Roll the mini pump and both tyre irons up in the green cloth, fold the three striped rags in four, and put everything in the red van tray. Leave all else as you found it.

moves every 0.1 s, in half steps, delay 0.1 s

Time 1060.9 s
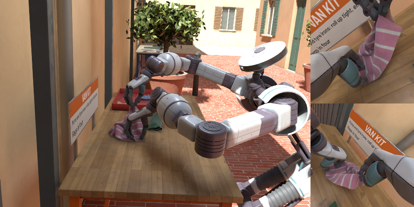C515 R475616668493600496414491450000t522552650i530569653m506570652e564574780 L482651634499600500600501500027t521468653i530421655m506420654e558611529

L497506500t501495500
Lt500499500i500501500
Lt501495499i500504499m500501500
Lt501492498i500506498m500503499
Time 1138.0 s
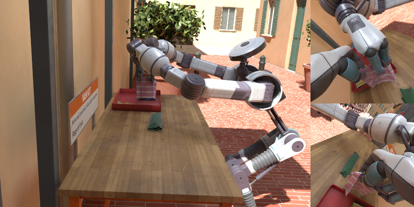C515 R496596762495600495502495400001t522550651i530570654m506571653e559578875 L477596761503600506502506400000t522451652i530431654m506431654e554589674

B499478500
B499480500
B500482500
B500484501
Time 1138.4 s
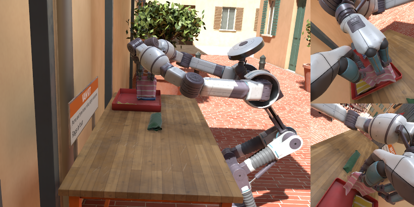C515 R496596771495600495502495400001t522550651i530570654m506571653e559578884 L477596771503600506502506400000t522451652i530431654m506431653e554589683

B500486501
B500488500
B500490500
B500491500
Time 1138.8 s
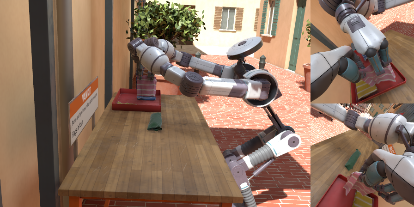C515 R496596776495600495502495400001t522550651i530570654m506571653e559578889 L477596776503600506502506400000t522451652i530431654m506431653e554589688

B500493500
B500495500
hold
hold
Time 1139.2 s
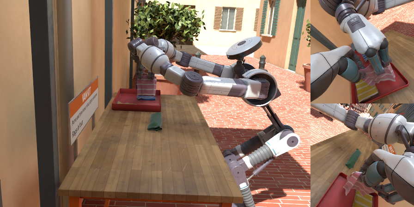C515 R496596779495600495502495400001t522550651i530570654m506571653e559578892 L477596779503600506502506400000t522451652i530431654m506431653e554589691

hold
hold
hold
hold
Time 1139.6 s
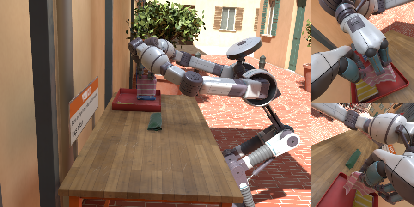C515 R496596779495600495502495400001t522550651i530570654m506571653e559578892 L477596778503600506502506400000t522451652i530431654m506431653e554589691

hold
hold
hold
hold
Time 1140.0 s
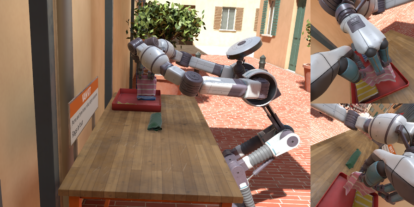C515 R496596779495600495502495400001t522550651i530570654m506571653e559578892 L477596779503600506502506400000t522451652i530431654m506431653e554589691

hold
hold
hold
hold
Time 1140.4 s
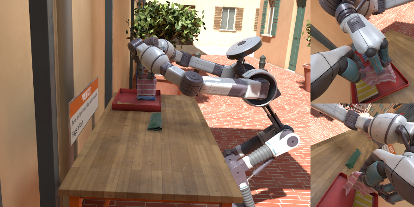C515 R496596779495600495502495400001t522550651i530570654m506571653e559578892 L477596779503600506502506400000t522451652i530431654m506431653e554589691

hold
hold
hold
hold
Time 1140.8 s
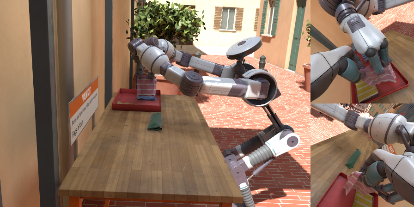C515 R496596779495600495502495400001t522550651i530570654m506571653e559578892 L477596779503600506502506400000t522451652i530431654m506431653e554589691

hold
R503510500 L503510500
R505522497 L506522499
R508534496500502500500 L507534498
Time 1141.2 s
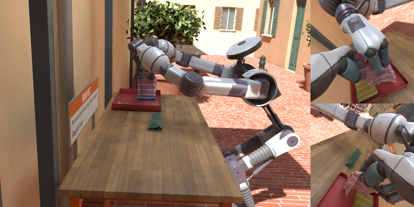C515 R497598779495600495502495400001t522550651i530570654m506571653e559579892 L478599779503600506502506400000t522451652i530431654m506431653e555591690

R508540496 L508542496500502500500
R507542495 L507542495
R507538495498502499500e503514510 L504538495
R502534497e501510506 L501534496
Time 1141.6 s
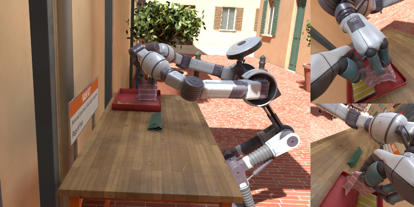C515 R498607778495600495501495400001t522550651i530570654m506571653e560583894 L479607778503600506501506400000t522451652i530431654m506431653e556597686

R501532496e499512502 L501532496
R501532496 L501530496
R501528496 L499528494
R500526497 L499526494
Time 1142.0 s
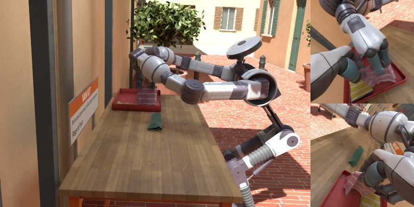C515 R498614777495600495500495400001t522550651i530570654m506571653e559586895 L479614777503600506501506400000t522451652i530431654m506431653e556601684

R500524497 L500524497e503508492
R501522498 L500520500
R502518501 L500518500500502500500
R499514507 L501516506
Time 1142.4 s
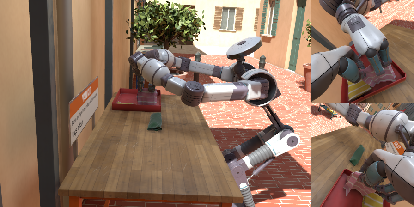C515 R498619776495600495500495400001t522550651i530570654m506571653e559589895 L479619776503600506501506400000t522451652i530431654m506431653e557603683

R499514512 L500514513
R501512518 L500512520
R501512524 L500512523
R500510526e511498519 L500510526
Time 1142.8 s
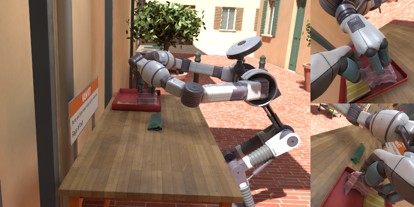C515 R498622780495600494500494400001t522550651i530570654m506571653e561591898 L479622780504600506500506400000t522451652i530431654m506431653e556604685

R499510527e511500519 L499510527
R499510527 L499510527
R500514526 L500512526
R500512526 L499512524
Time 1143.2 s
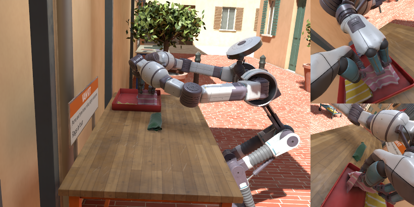C515 R498624786495600494500494400001t522550651i530570654m506571653e563592903 L479624786503600506500506400000t522451652i530431654m506431653e555605689

R500510526 L499510524
R500510526 L500510526e494498513
R500512526 L501512528e494496513
R499512527 L499512527
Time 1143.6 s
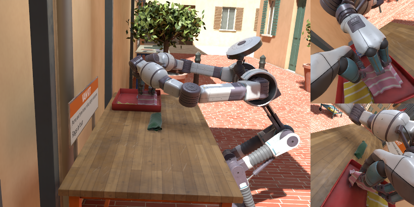C515 R498626792495600494500494400001t522550651i530570654m506571653e566594906 L479626792504600505500505400000t522451652i530431654m506431653e553605692

R501514528 L499514527
R501514528 L499516527
R501516528e512502517 L501518528
R501520528 L501520528
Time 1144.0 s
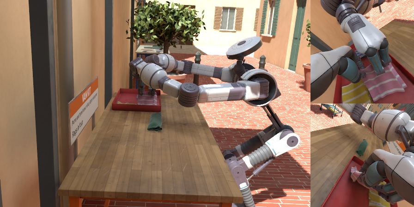C515 R498630798495600494500494400001t522550651i530570654m506571653e568596910 L479630798504600506500506400000t522451652i530431654m506431653e552607696

R499522530 L501522528
R499524530 L499522530
R501524528 L499524530
R500522526 L499522527
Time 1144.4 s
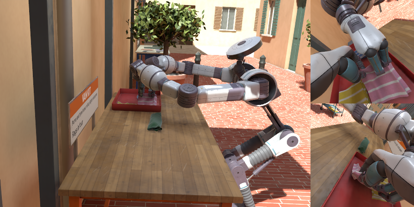C515 R498635804495600494500494400001t522550651i530570654m506571653e572599915 L479635804504600506500506400000t522451652i530431654m506431653e551610700

R500520526 L500520523
R501518524 L500518523
R500518523e513502516 L500518523
R500518523 L500518523e496498512
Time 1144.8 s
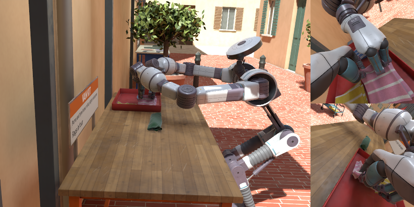C515 R498639810495600494500494400001t522550651i530570654m506571653e574601918 L479639809504600506500506400000t522451652i530431654m506431653e550612704

R500516523 L500518523e497500513
R500516520 L501516521
R500516520 L500518520
R500518520 L498518519
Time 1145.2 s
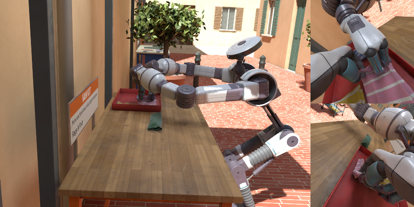C515 R498643814495600494500494400001t522550651i530570654m506571653e576602920 L479643814504600506500506400000t522451652i530431654m506431653e550613707

R501516518 L499516517
R500512513 L500512513
R501508508 L501508508
hold
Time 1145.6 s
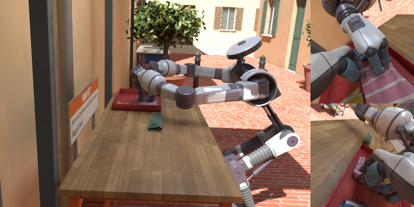C515 R498646817495600494500494400001t522550651i530570654m506571653e578604922 L479646817504600506500506400000t522451652i530431654m506431653e549614709

hold
R500500500
hold
L499500502t501488496i499510497
Lt500490497i499508497m500503499
R500500503t501510497i500493497m501497499 Lt500491497i499507497m500502499
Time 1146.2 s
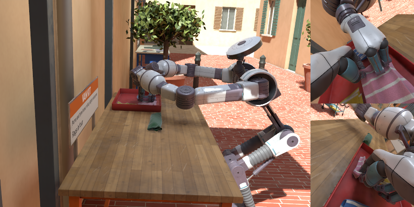C515 R498646818495600494500494400001t522550651i530570654m506571653e578604922 L479646817504600506500506400000t522451652i530431654m506431654e549614709

Rt501507498i500495498 L500500503t500494498i500505498m500501499
R501500506t501505499i500496499m500498500 L501500506t500501500i500501500m500499500
R499500507t500502500i500498500m500499500 L499500507t499508501i500495500m500494501
R499500507t500496501i500501500m500502500 L499500507t499505501i500497500m500497501
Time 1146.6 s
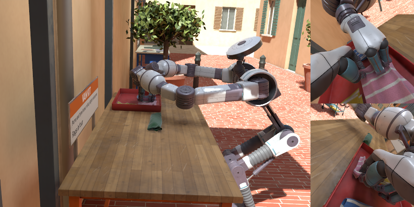C515 R498646819495600494500494400001t522549652i530571654m506571654e579604922 L479646818503600506500506400004t522454653i530430654m506429654e549614710

R499500507t500490501i500507500m500506500 L499500507t499507501i500494501m500495501
R500500510t500493502i500503501m500502501 L499500507t500503500i500498500m500498500
R500500513t500493501i500505501m500504501 L500498513t500505500i500495500m500496500
R500500516t500497500 L500498516t500501500i500499500m500499500
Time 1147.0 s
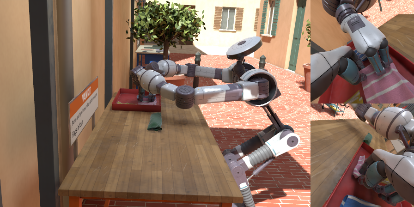C515 R498646821495600494500494400014t522541654i530575655m506575655e580604923 L479646820504600506500506400015t521460653i530425654m506424655e549614712

R500498516t500495500i500505500m500506500 L499498517t500503500i500497500m500497500
R499496514t500499500i500501500m500501500 L500498516t500501500
R500494510t500497500i500502500m500502500 L500494513t500505500i500495500m500495500
R499492507t500499500 L499492507t500501500i500499500m500499500
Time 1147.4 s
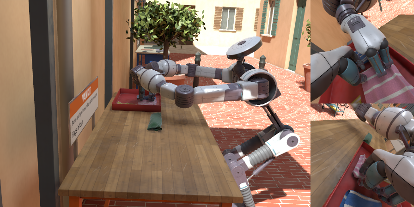C515 R498645824495600494500494400021t521537653i530579655m506579655e581604925 L479645824504600506500506400022t521463653i530421654m506421655e548613715

R501486506t500495500i500505500m500504500 L499486504t501504500i500496500m500497500
R500478503t500499500i500501500m500501500 L500480503t501502500i500499500m500499500
R502472501t500496500i500503500m500503500e498482499 L500472503t500505500i500495500m500495500e496478502
R500470503t500499500i500501500m500501500 L500470503t500501500i500499500m500498500
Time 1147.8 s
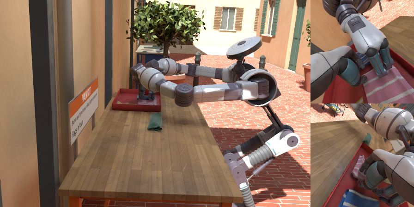C515 R498641825495600494500494400027t521534653i530582655m506582655e581602925 L479641825503600506500506400029t521467653i530418654m506418655e548611716

R499468504500504500500t500496500i500504500m500505500 L500468500500496500500t500504500i500496500m500496500
R501470506501508498500t500499500i500501500m500501500 L498470499499490502500t500501500i500499500m500499500
R504470511502518497500t500496500i500503500m500504500 L495470491499482502500t500503500i500497500m500497500
R508470516501526496500t500499500i500501500m500501500 L490468480499474502500i500499500m500499500
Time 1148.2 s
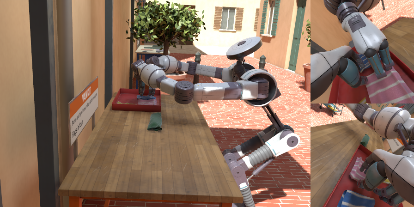C515 R498634826496600496493495400033t521531653i530585655m506585655e582599926 L478634824503600505508505400034t521469653i530415654m506414655e548607714

R510468523499528494500t500497500i500503500m500503500 L485466468498470503500t500503500i500498500m500498500
R512468527501528496500t500499500i500501500m500501500e530476526 L483466464498472503500
R510474526501522496500t500498500i500502500m500502500e528478522 L483474466499478504500i500498500m500498500e506476467
R508480519500516497500m500501500 L489482476500484503500m500499500e505476474
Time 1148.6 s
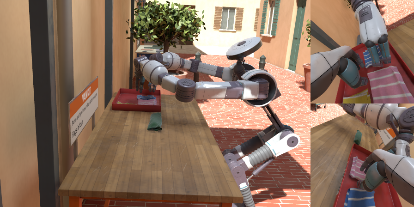C515 R501628832499600497473496404038t521529653i530587655m506588655e588595931 L475627817499600504528504404039t521472653i530412654m506412655e549602706

R503490510 L493490487e504486485
L498500496500498500500e501498496
R500500500500500500500
R500500500
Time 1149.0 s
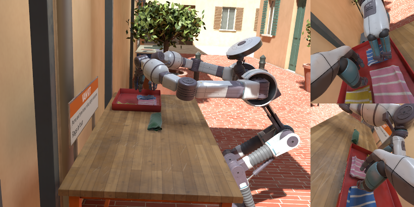C515 R501626833499600496470496405040t521528653i530588655m506588655e590594932 L474626815499600504531504405040t521472653i530412655m506412655e550600704

R500498500500502500500t501499500i500501500m500501500 L500500497500498500500t500501500i500499500m500499500
R501498498500506500500 L501496488500494500500
R504496495499512502500t500499500 L501494476500488500500t500502500i500499500m500499500
R506494492498520503500t500497500i500502500m500502500 L505490458502478501500t500503500i500498500m500498500
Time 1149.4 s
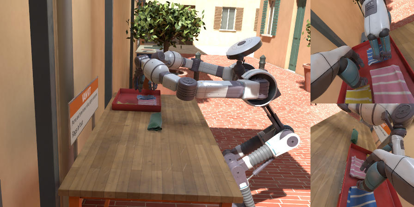C515 R502626832499600496465496406041t521527653i530589655m506589655e591594933 L474625813499600504536504407042t521473653i530411655m506411655e551599701

R506492489495526503500t500498500i500501500m500501500 L508490448503472502500t500502500i500499500
R507492488495530503500t500496500i500503500m500503500 L513488444503470502500t500503500i500497500m500497500
R507492488496530502500t500499500i500501500m500501500 L515488446503470502500t501501500i500499500m500499500
R507494488498530503500t500496500i500504500m500504500e517484511 L515490446503470502500t501504500i500496500m500497500e528486435
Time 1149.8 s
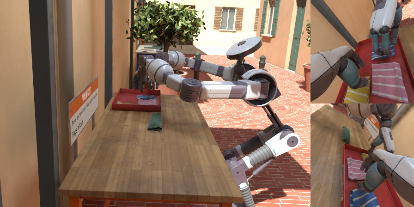C515 R503624830496600494446492416047t521524653i530592655m506592655e595593936 L476623801496600505556507417047t521476653i530408655m506408655e556598686

R507494488496530505500t500499500i500501500m500501500e517486511 L518492445503470502500t500502500i500499500m500499500
R507494488495530503500t500496500i500504500m500504500e514488508 L519492446502470501500t500504500i500496500m500496500
R507496488495528503500t500499500i500501500m500501500 L521492448502472501500t500501500i500499500m500499500
R506494487496528505500t500496500i500504500m500504500 L521494448503472502500t500504500i500496500m500496500
